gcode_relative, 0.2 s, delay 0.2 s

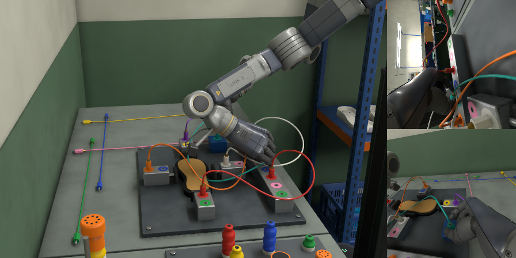R 474 74 81, 2 68 -74, 100 -7 -4, 11, tips 15 29 124, 15 66 125, 7 44 74, -9 40 66, -21 39 59. L 369 262 64, -51 -47 -72, 67 -74 0, 9, tips 16 -29 124, 15 -64 125, 6 -44 74, -10 -40 66, -21 -39 60. Base. Camera 589 1328 593, -3 -93 -38, -100 4 0

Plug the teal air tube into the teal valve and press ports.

T1 G91 G1 X0.0 Y0.0 Z0.0 A0.0 B0.0 C0.0 S10.7
T2 G91 G1 X-0.6 Y-0.6 Z-4.1 A0.1 B0.1 C0.5 S12.7
T2 M100 (index) 0.1 1.4 0.0
